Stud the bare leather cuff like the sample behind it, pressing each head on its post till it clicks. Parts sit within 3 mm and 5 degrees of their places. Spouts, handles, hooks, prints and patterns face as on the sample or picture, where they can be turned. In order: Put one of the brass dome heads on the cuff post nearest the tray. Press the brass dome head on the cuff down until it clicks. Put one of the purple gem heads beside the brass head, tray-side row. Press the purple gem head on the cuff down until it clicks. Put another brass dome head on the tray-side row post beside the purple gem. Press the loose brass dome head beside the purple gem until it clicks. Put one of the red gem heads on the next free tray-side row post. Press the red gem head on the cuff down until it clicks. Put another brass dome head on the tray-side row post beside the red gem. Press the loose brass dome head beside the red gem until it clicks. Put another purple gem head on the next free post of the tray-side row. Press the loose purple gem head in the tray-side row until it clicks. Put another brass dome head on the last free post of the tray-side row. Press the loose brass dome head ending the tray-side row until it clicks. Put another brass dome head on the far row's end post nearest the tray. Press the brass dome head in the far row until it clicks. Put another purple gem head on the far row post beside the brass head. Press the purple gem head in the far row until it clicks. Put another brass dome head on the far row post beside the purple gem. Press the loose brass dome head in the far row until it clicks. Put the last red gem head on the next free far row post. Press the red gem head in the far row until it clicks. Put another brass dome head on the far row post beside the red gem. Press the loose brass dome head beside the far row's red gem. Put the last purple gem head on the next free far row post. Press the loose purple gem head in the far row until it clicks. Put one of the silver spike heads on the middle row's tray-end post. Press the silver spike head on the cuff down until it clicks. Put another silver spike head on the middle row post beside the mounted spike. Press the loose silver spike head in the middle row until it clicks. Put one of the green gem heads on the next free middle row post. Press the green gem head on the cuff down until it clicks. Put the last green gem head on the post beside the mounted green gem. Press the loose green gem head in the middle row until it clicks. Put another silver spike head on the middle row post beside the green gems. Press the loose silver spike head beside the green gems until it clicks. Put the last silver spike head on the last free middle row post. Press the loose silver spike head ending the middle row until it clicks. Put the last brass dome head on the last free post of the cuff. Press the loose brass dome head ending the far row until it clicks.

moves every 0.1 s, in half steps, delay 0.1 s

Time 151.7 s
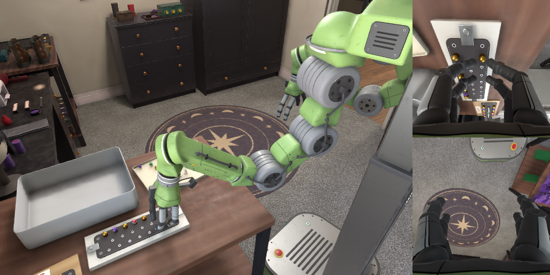C536 R591661519500600500424500435126t518426647i518574647m482574647r482426647e648626475 L459663375477597489545500410018t519517647i518483646m482484646r482517647e538641401

Lt500495500i500504500m500505500r500495500
Lt500495500i500504500m500505500r500495500
Lt500495500i500504500m500505500r500495500
Lt500495500i500504500m500505500r500495500
Lt499500500i500504500m500504500r500496500
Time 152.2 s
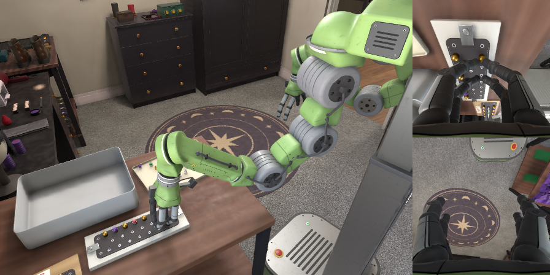C536 R591661519500600500424500435126t518426647i518574647m482574647r482426647e648626475 L459663375477597489545500410002t519508647i518490646m482492647r482508647e538641401

L502506502i500504501
L502522502t500497499i500501500m500503499r500497499
L502534502t500491497i500507496m500510495r500490495
L504546500
L502550502
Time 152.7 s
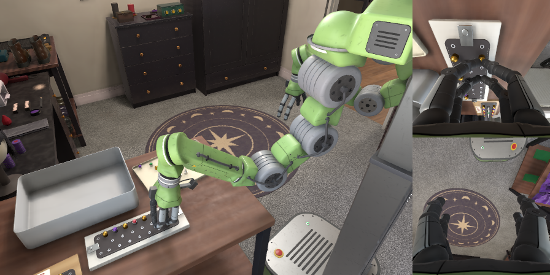C536 R591661519500600500424500435126t518426647i518574647m482574647r482426647e648626475 L459664375476596488544500410000t518508647i518492647m482493647r482507648e539642401

L500550504
hold
hold
L500514504t501497499i500505499m500505498r500495498
L501482506t500501500i500501500m500501500r500499500
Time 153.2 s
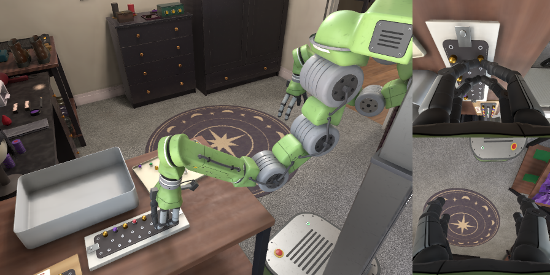C536 R592661519499600500424499435126t518426647i518574647m482574647r482426647e648626475 L460665375475596488544501410000t517505646i518490645m482494647r482506647e539642401

L502466518i500499500m500499500r500501500
L511460531t500502500i500496500m500498500r500502500
L524472556t501508500i500490500m500491499r500509499
L532488579t501514501i500485501m500486500r500514500
L533500587t501514501i500486501m500486500r500514500
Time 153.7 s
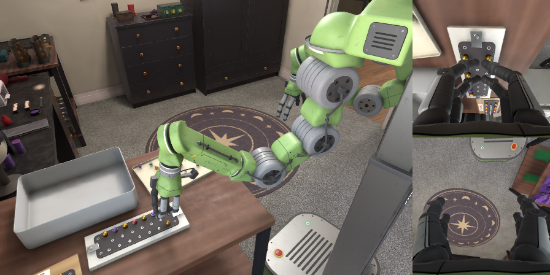C536 R591661519500600500424500435126t518426647i518574647m482574647r482426647e648626475 L461659382477597489544500410006t518509646i518487646m482491647r482509647e539640403

L529508588500498500500i500492501
L529508588t500504500i500499500
L531504589i500502500
L531500589
L531500587
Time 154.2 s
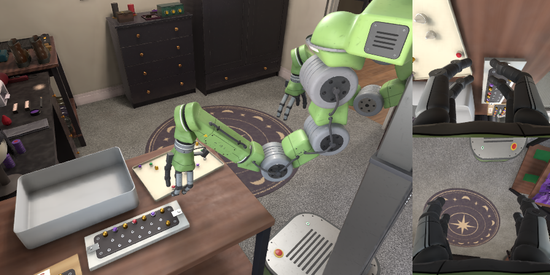C536 R591661519500600500424500435126t518426647i518574647m482574647r482426647e648626475 L469660407476596488545500411031t518523647i518476646m482478647r482523647e548642412

L531504587
L531508587
L531506587
L530506583
L525508568
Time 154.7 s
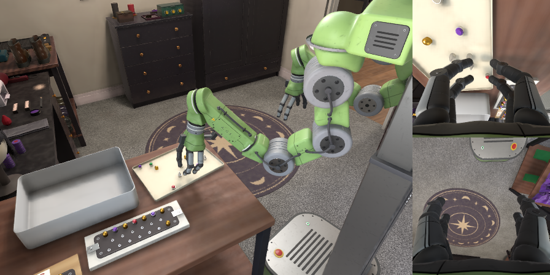C536 R591661519500600500424500435126t518426647i518574647m482574647r482426647e648626475 L476661431476596488545500411030t518523647i518477646m482477647r482523647e553642418

L517508549
L510504523
L505500506
Le515462492
hold
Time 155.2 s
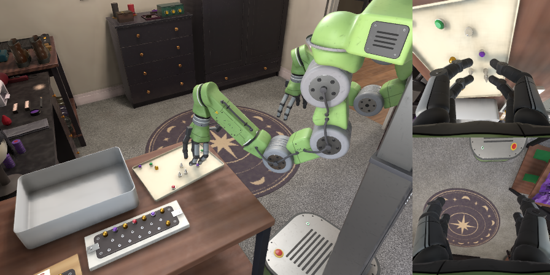C536 R591661519500600500424500435126t518426647i518574647m482574647r482426647e648626475 L480663443476596488545500411030t518523647i518477646m482477647r482523647e554642420

Le515462492
Le515462492
Le515462492
Le515462492
Le515462492
Le515462492
Le515462492
L500500498
hold
Le515462492
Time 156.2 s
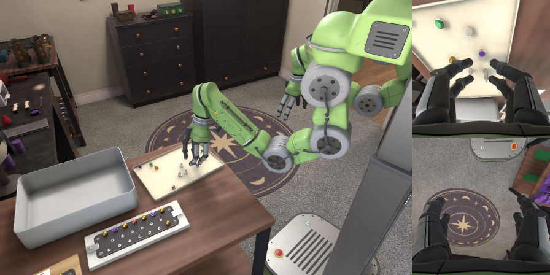C536 R591661519500600500424500435126t518426647i518574647m482574647r482426647e648626475 L480663442477597488545500411030t518523647i518477646m482477647r482523647e553642420

hold
hold
L504522498t500494500i500505500m500505500r500494500
L504542498t500490500i500511500e511520493
L502534500t500495500m500505500r500494500e511510493
L502516500500500500500t500495500i500505500m500506500r500494500
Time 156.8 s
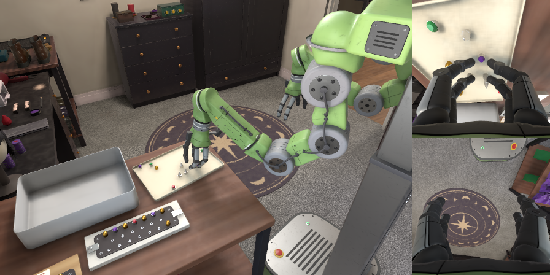C536 R591661519500600500424500435126t518426647i518574647m482574647r482426647e648626475 L480668442477597488545500411017t518516647i518483647m482481647r482518647e555645420

Lt500497500i500503500m500506500r500494500
Lt500498499i500502499m500502499r500497499
Lt500496498i500508497m500506497r500494497
Lt500498499i500506498m500503498r500497498
Lt500497499m500503499r500497499
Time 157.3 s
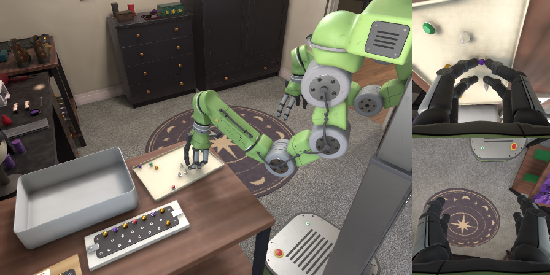C536 R591661519500600500424500435126t518426647i518574647m482574647r482426647e648626475 L480670442477597488545500411010t518513646i518488646m482488645r482511645e555645419

Lt500496499
hold
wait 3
L502498498
L502488498
L502478498
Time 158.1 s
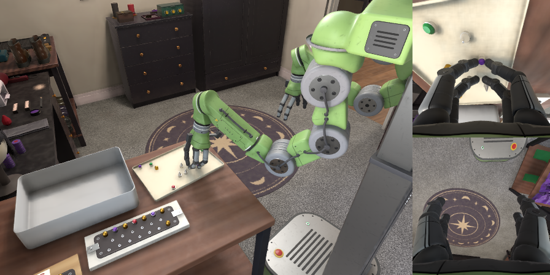C536 R591661519500600500424500435126t518426647i518574647m482574647r482426647e648626475 L480670442477597488545500411009t518513646i518488646m482490645r482509645e555645419

L497466486
L489458471
L478470442i500506498r500499500
L468484417
L463490405m500501500
